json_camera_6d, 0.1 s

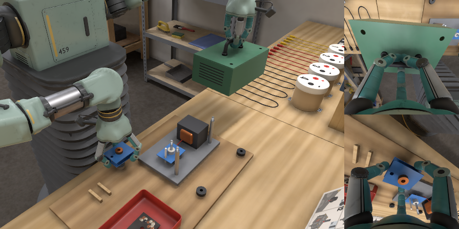R -151 116 788, 1 78 63, 64 -49 59, 63, tips 0 -39 146, 34 19 146, -35 20 146. L 198 -224 871, -2 80 60, -16 59 -79, 0, tips 0 4 146, 5 -5 146, -5 -4 147. Base. Camera 632, 2 -80 -60
{"right": {"position": [-0.151, 0.116, 0.788], "rotation": [-0.770, -0.396, 0.500, 0.638, -0.492, 0.592], "gripper": 0.063, "thumb": [0.000, -0.039, 0.146], "index": [0.034, 0.019, 0.146], "middle": [-0.035, 0.020, 0.146]}, "left": {"position": [0.198, -0.224, 0.871], "rotation": [0.987, 0.112, -0.114, -0.159, 0.588, -0.793], "gripper": 0.000, "thumb": [0.000, 0.004, 0.146], "index": [0.005, -0.005, 0.146], "middle": [-0.005, -0.004, 0.147]}, "base": [0.000, 0.000, 0.000]}

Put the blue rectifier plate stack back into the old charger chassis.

{"right": {"position": [-0.129, 0.091, 0.766], "rotation": [-0.770, -0.396, 0.500, 0.638, -0.492, 0.593], "gripper": 0.048, "thumb": [0.000, -0.037, 0.146], "index": [0.031, 0.018, 0.146], "middle": [-0.031, 0.018, 0.146]}, "left": {"position": [0.198, -0.225, 0.870], "rotation": [0.987, 0.113, -0.114, -0.159, 0.587, -0.794], "gripper": 0.048, "thumb": [0.000, -0.026, 0.123], "index": [-0.030, 0.017, 0.111], "middle": [0.031, 0.018, 0.110]}, "base": [0.000, 0.000, 0.000]}
